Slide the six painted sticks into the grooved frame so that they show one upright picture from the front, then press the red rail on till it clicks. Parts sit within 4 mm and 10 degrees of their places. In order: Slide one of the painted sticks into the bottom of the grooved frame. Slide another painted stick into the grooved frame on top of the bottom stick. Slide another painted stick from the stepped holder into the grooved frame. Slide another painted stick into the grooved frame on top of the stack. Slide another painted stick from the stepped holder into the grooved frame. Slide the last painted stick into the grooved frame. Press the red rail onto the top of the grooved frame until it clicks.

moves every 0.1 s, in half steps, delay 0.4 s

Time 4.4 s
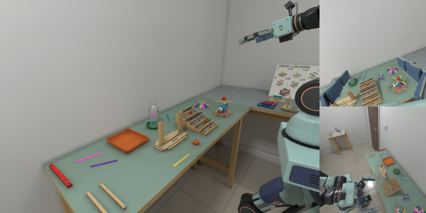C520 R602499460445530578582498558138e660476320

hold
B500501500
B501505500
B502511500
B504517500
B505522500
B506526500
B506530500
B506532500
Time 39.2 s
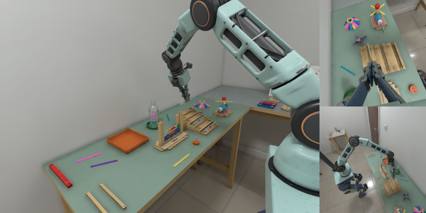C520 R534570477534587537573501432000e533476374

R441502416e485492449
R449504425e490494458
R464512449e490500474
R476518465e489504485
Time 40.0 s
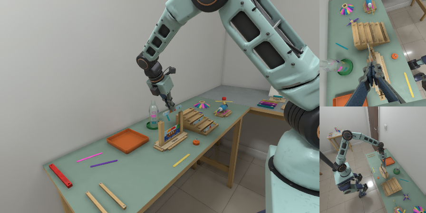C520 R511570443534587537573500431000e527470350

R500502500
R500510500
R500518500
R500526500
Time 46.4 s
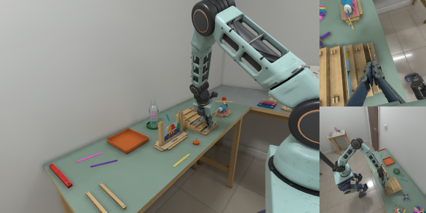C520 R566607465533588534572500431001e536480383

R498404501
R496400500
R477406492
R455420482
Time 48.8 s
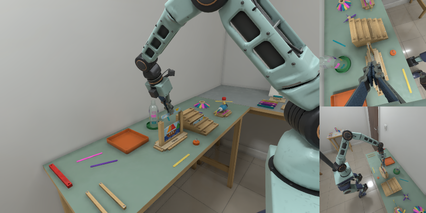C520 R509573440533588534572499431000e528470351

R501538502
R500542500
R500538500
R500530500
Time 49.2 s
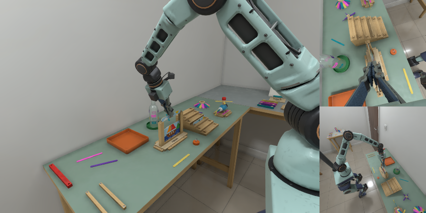C520 R509577439533588534572499431000e526471352

R502516499
hold
R499500498
hold
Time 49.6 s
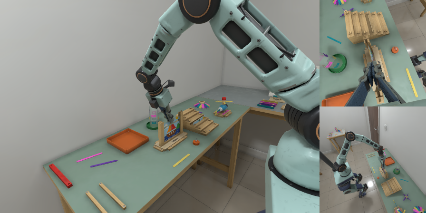C520 R509585440534588534572499431000e523474353

hold
hold
R500500500500500500510
R500500500500500500503
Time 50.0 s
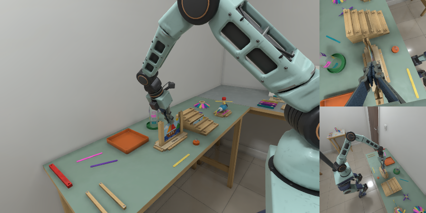C520 R509586440533588534572500431000e522475354

R500488500
R500468500
R505444504
R513424511
R532430528
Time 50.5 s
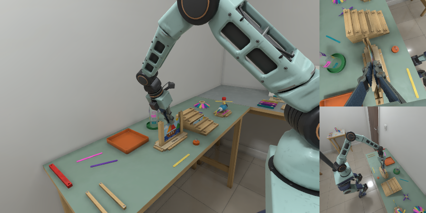C520 R509586439533588534572499431008e522475353

R556456547e528482514
R572482558e520492523
R577494560
R580498561502500499500
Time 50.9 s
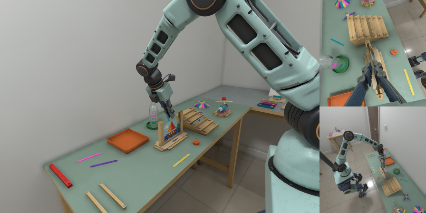C520 R510575440533588534573500431008e527470352

R579502563
R576510563
R575522561502500499500
R569540553
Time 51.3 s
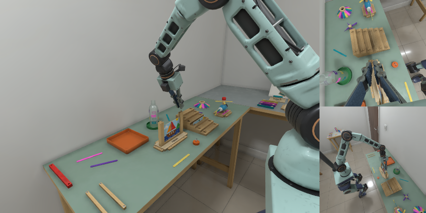C520 R524569452533588534572500431008e533467357

R558560546
R547568538
R536568528502500499500
R525558520e484534529
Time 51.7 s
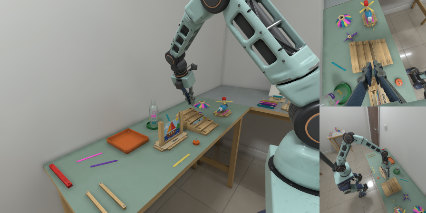C520 R539571464533588534572500431008e537469367

R517546514
R509528508
hold
hold
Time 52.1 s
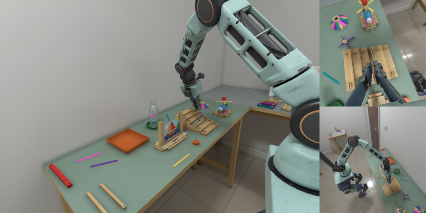C520 R551585474534587535572500431008e536475377

R500498500
hold
R502512499
R502534499
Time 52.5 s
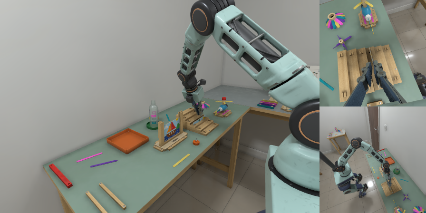C520 R554592476534587535572500431008e535480381

R500544500
R498538501
R498522501
hold
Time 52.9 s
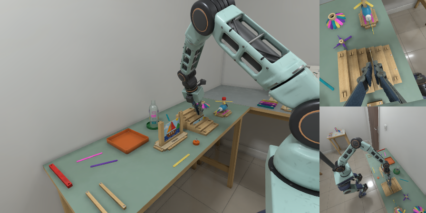C520 R554593476534587536572500431008e534480381

hold
R499500498500498500492
hold
R500500500
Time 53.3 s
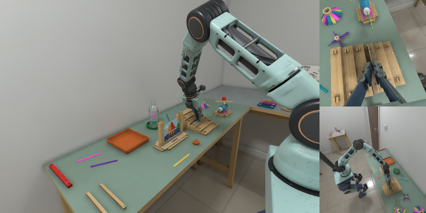C520 R554600476534587535572500431008e532484384

hold
hold
hold
hold
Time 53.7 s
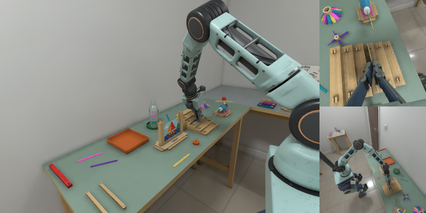C520 R554601476534587536573500431002e532484384

hold
R500478500
R500456500
R500428500
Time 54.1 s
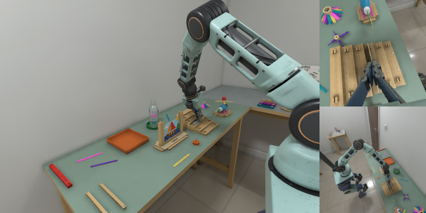C520 R554601476534587536573500431001e532484384

R500412500
R493402495
R483404486
R459424468e499468450
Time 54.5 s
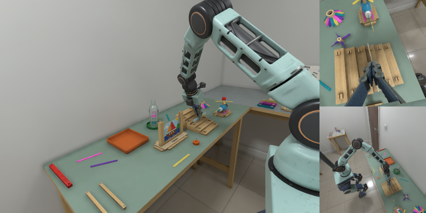C520 R554596476534587536573500432000e534481382

R439454452
R423478440
R418494436
R418500436
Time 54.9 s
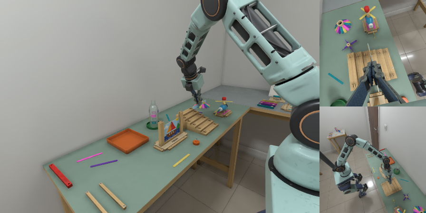C520 R551574474533587536573500432000e540471375

R418502436
R421500437
R421502437
R425502441e476506465
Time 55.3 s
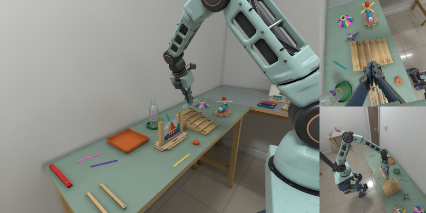C520 R535570461534587536573500431000e536468363

R438504450
R454512464
R471518477
R485514490
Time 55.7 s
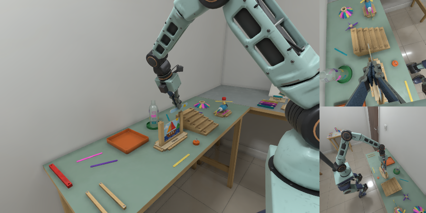C520 R518570447534587536573500431000e532468355

R495506496
hold
hold
R498508501
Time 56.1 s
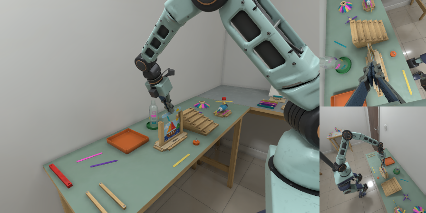C520 R509572440534587536573499431000e527469350

R498520501498502501500
R500528500
R500530500501500502500
R500530500
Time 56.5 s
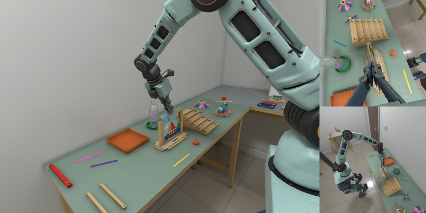C520 R509573439534587536573500431000e527470350

R500528500
R502520499
hold
R500500500
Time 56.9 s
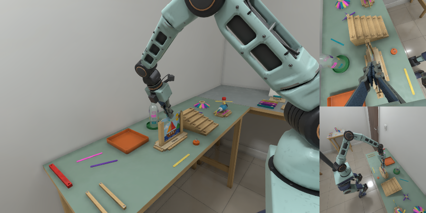C520 R509578439534587535572500431000e525472352

hold
R500500500500500500510
R500500500500500500503
R500496500
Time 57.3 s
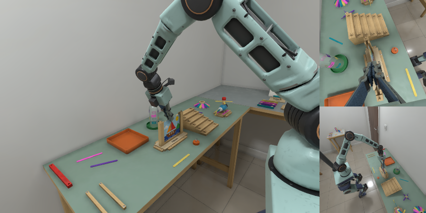C520 R509582439533587535572500431000e524473352

R498476501
R494454497500498500528
R472442486500488500500
R447446475500478500500
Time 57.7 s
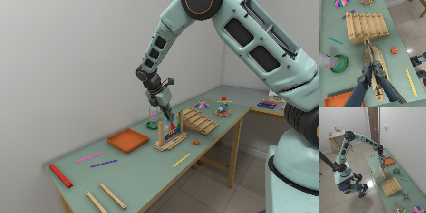C520 R509582439533587535572500431008e524473352

R427466463502470499500e505488465
R416488458502466499500e495496466
R411500456502462499500e493500472
R415500458500462500500e494500478
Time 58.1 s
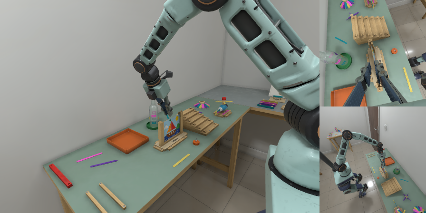C520 R505572437531587537576501435019e527470350

R415500458500464500500
R412500458500464500500
R414502457501464502500
R414502457501464502500
